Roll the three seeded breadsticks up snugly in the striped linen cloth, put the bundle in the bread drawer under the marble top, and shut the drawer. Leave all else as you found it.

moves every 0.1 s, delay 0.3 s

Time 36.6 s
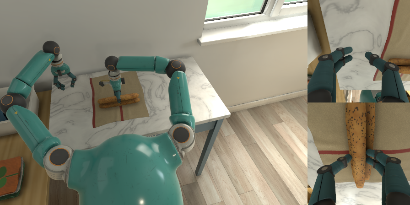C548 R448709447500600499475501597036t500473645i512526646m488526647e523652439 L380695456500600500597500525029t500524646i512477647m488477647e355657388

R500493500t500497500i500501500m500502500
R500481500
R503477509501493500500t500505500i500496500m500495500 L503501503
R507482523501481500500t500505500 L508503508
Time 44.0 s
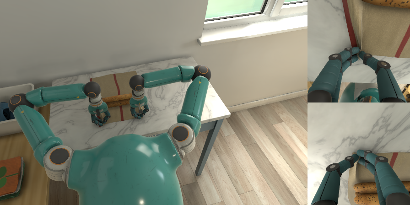C548 R478716422500600500403500475000t500492646i512503647m488505647e552657435 L431717410499600501597500525000t500509647i512494648m488493648e358663394

Rt500518491i500488494m500485493
Rt500517492
hold
hold
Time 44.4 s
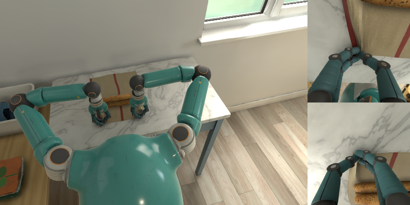C548 R478716422500600500403500475000t500493645i512498645m488505647e553657435 L431717410500600501597500525000t500507646i512495647m488495646e358663394

R500499502 L499499502
R498493504 L499493504
R497489505 L500488506
R497488505 L500487505
R499491504 L500491504
L500496502
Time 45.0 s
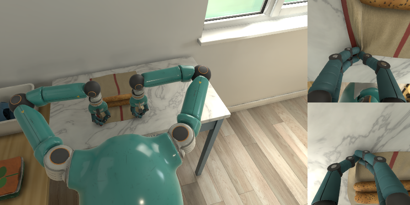C548 R478715423500600500403500475000t500494645i512498645m488505647e552657435 L431715412500600500597500525000t500507646i512495647m488496646e358662394

hold
hold
hold
hold
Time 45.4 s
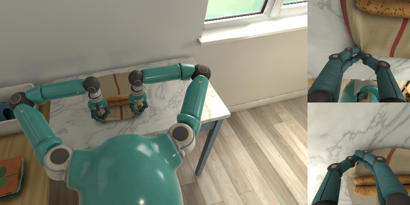C548 R477712425500600500403500475000t500494645i512498645m488505647e552656435 L431712413499600500597500525000t500507646i512495647m488496646e359661394

R496493508497500499500 L499493509496500499500
R492486518493500498500 L497486519493500498500
R489482529490500497500 L495482529490500497500
R488481536488500497500 L493481536487500496500
R488485540485500496500e473502507 L491486540484500496500e517496513
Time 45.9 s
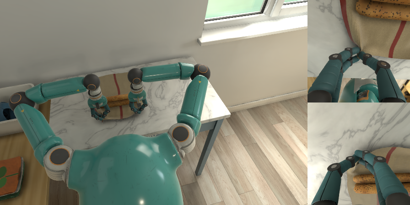C548 R476709428501600495403500475000t500494645i512498645m488505647e550656436 L430709417501600495597500525000t500507646i512495647m488496646e360661395

R489491541483500496500e467504508 L490492540483500495500e523489514
R490498538482500495500e462504507 L491498537482500495500e528491516
R491503534481500495500e456503505 L492503533480500495500e533498519
R493506527484500496500e460502502 L494506526483500495500e532503518
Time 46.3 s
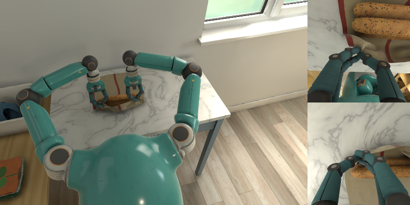C548 R471702444507596473403500475000t500494645i512498645m488506647e539657439 L427703433507596473597500525000t500507646i512495647m488496646e367659400

R495509520488500497500e467503500 L495509519488500496500e527505514
R498507511493500498500t500515492i500491496m500485493e479503500 L497507510494500498500e516501507
Rt500512494i500494497m500488495 L499504504e506499503
Rt500513493i500493496m500487494 Le500502501
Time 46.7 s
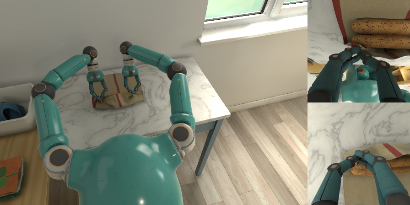C548 R468704455513585449403500475000t500494645i512498645m488505647e521658440 L424704444513585449597500525000t500507646i512495647m488496646e381660408

Rt500515492i500491495m500485493
Rt500516492
R500502501
R499497504505501501500 L499497503505500501500e497491497
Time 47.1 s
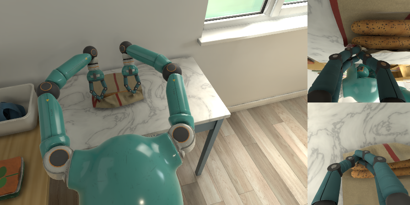C548 R468704456514584448403500475000t500494645i512499645m488505647e519659440 L424705445513584448597500524000t500507646i512495647m488496646e382660409

R498491507512501503500 L499491507511500503500e494478490
R497491512515500504500 L497491512514499504500t500483492m500512495e495478491
R496497517514500504500 L495497517514499504500t500488495i500511495m500508497
R495506519511500503500 L495506519511500503500t500491496i500509496m500506498
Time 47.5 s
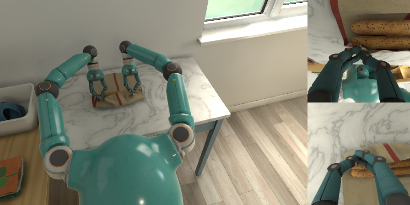C548 R467703457512588454403500475000t500494645i512499645m488506647e521656440 L424703446511588454597500524000t500507646i512495647m488496646e382655407

R496510517508500502500 L496510517508500502500
R497512513506500501500 L497512513506500502500
R497512510505500501500 L497512509505500501500
R498512507 L498512507503500501500t500490496i500510496m500507497
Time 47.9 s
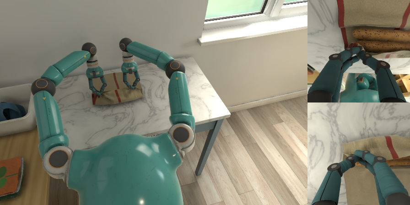C548 R465704466507595471403500475000t500494645i512499645m488505647e522654439 L421705455507595471597500525000t500507646i512494648m488495647e381653406

R499511505 Lt500489494i500511495m500508496
Lt500487494i500513495m500509496
L500500500t500490495i500510496m500507497
Lt500491496i500509496m500506497
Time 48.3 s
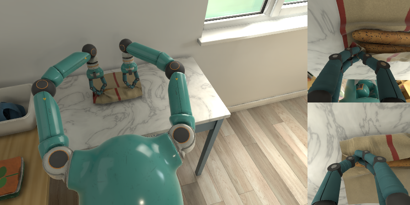C548 R465708468507596474403500475000t500494645i512499645m488505647e522656440 L421708457506596474597500524000t500507646i512494648m488496647e381654406

hold
hold
R502492493503500501500 L502492493503500501500
R504483485506500502500 L504483486506500501500m500506498
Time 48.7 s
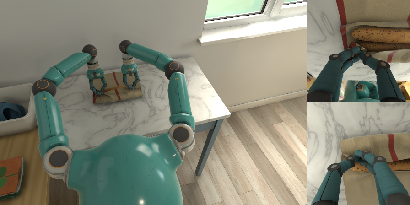C548 R465708468507596474403500475000t500494645i512499645m488505647e522656440 L421708457506596474597500524000t500507646i512495648m488496646e381654406

R505478483506500502500 L504477484507500501500
R503481487505500501500e514485494 L503480487505500502500
R502482492504500501500e508486495 L502482492504499501500
R501484496e504490496 L501484496
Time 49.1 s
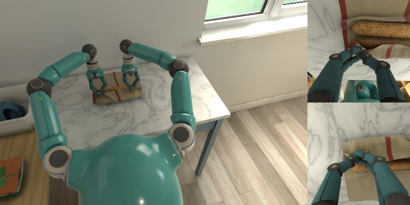C548 R466702463505598481403500475000t500494645i512499645m488505647e529651438 L422702452505598481597500524000t500507646i512495648m488496647e376649402

R500485500501500500500 L500484500501500500500
R499487503501500500500 L499487503501501501500
R498489507 L498490507
R498492510 L498492510500500500500
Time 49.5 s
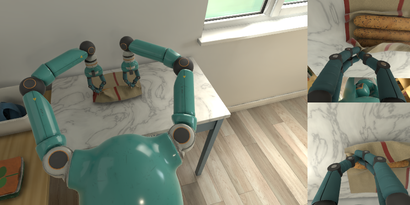C548 R466695461504599485403500475000t500494645i512499645m488505647e531646436 L423695450504599485597500525000t500507646i512495648m488496647e375645400

R497495512 L497495512
R496498513 L497498513
R497500514 L496501513
R497501512501500500500 L496502511
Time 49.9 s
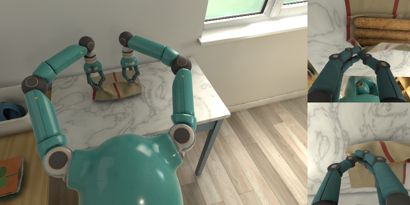C548 R465691465504599485403500475000t500494645i512499645m488505647e527646436 L422691454503599486597500525000t500507646i512495648m488496647e378644401

R498501507 L498501507
hold
hold
hold
